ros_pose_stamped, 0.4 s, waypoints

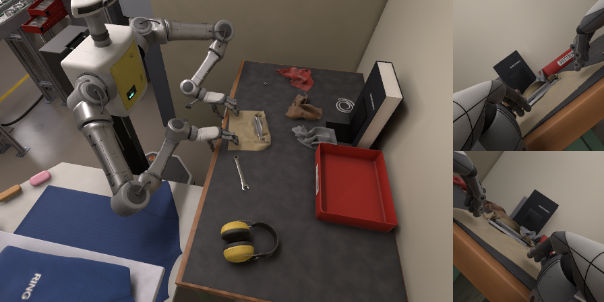R 550 -97 918, 50 13 -86, 83 21 51, 104, tips 9 -10 133, 25 110 136, 6 113 135, -11 113 132. L 533 83 922, 57 -5 -82, -82 7 -57, 79, tips 11 -4 134, 24 -98 136, 7 -99 135, -12 -99 131. Base. Camera 727 -835 1820, -14 61 -78, 98 21 -1
right_pose: {position: {x: 0.5501, y: -0.0969, z: 0.9183}, orientation: {x: 0.590, y: 0.762, z: 0.212, w: 0.163}}
right_gripper: {position: 0.1037}
right_thumb: {thumb_x: 0.0087, thumb_y: -0.0102, thumb_z: 0.1330}
right_index: {index_x: 0.0249, index_y: 0.1104, index_z: 0.1355}
right_middle: {middle_x: 0.0065, middle_y: 0.1128, middle_z: 0.1352}
right_ring: {ring_x: -0.0113, ring_y: 0.1127, ring_z: 0.1318}
left_pose: {position: {x: 0.5330, y: 0.0832, z: 0.9224}, orientation: {x: -0.643, y: 0.704, z: -0.222, w: 0.202}}
left_gripper: {position: 0.0788}
left_thumb: {thumb_x: 0.0109, thumb_y: -0.0036, thumb_z: 0.1343}
left_index: {index_x: 0.0244, index_y: -0.0984, index_z: 0.1356}
left_middle: {middle_x: 0.0065, middle_y: -0.0987, middle_z: 0.1354}
left_ring: {ring_x: -0.0116, ring_y: -0.0993, ring_z: 0.1315}
base: {forward: 0.0000, left: 0.0000, turn_left: 0.000}

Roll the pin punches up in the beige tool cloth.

right_pose: {position: {x: 0.5500, y: -0.0965, z: 0.9185}, orientation: {x: 0.590, y: 0.762, z: 0.212, w: 0.163}}
right_thumb: {thumb_x: 0.0084, thumb_y: -0.0102, thumb_z: 0.1331}
right_index: {index_x: 0.0250, index_y: 0.1125, index_z: 0.1354}
right_middle: {middle_x: 0.0065, middle_y: 0.1126, middle_z: 0.1352}
right_ring: {ring_x: -0.0113, ring_y: 0.1129, ring_z: 0.1318}
left_pose: {position: {x: 0.5332, y: 0.0838, z: 0.9218}, orientation: {x: -0.643, y: 0.704, z: -0.223, w: 0.202}}
left_gripper: {position: 0.0783}
left_thumb: {thumb_x: 0.0111, thumb_y: -0.0041, thumb_z: 0.1344}
left_index: {index_x: 0.0244, index_y: -0.0979, index_z: 0.1356}
left_middle: {middle_x: 0.0065, middle_y: -0.0989, middle_z: 0.1354}
left_ring: {ring_x: -0.0115, ring_y: -0.0986, ring_z: 0.1314}
base: {forward: -0.0002, left: 0.0000, turn_left: 0.000}
